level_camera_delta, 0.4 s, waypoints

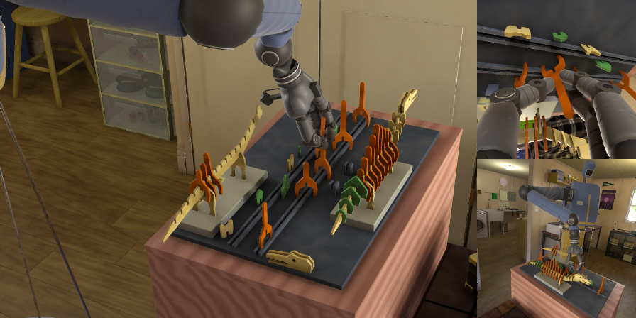R 144 850 1431, 40 91 14, 27 -26 93, 2, tips 0 -14 177, 15 13 179, -15 8 177. Base. Camera 927, -3 53 85, 100 5 0

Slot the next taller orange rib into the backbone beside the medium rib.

R470434480500489498498t500504499i500494498m500500500 B500500500
